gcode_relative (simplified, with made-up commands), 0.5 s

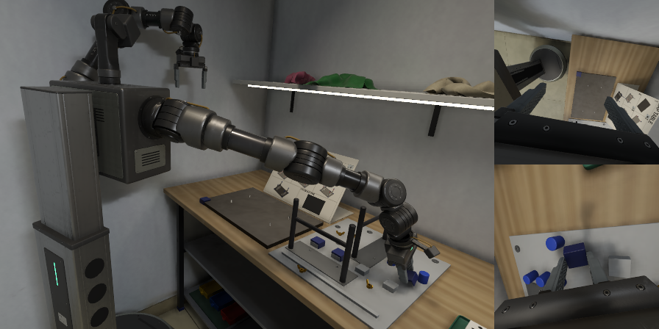R 357 -912 41, 30 -27 -92, -91 20 -36, 37. L 451 20 527, 0 0 -100, 90 -43 0, 110. Base. Camera -543 -849 573, 83 47 -29, 51 -86 6

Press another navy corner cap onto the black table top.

T1 G91 G1 X3.4 Y4.3 Z24.3 A1.0 B0.4 C0.5 S27.8
